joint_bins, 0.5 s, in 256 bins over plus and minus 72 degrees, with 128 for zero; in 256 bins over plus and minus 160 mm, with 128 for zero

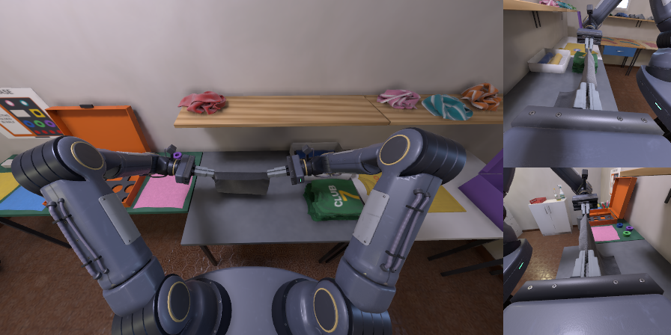R joints 4 39 -10 98 62 76 -137, 481 -74 262, 0 96 -26, 100 0 0, 4. L joints 16 38 -7 92 54 85 -136, 481 161 264, 0 -97 -25, -100 0 0, 4. Torso joints 522. Base. Head 0 48. Camera 53 0 774, 67 0 -74, 0 -100 0

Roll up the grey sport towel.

127 119 131 121 138 142 143 0 127 120 132 120 141 144 143 0 128 128 128 128 128 128
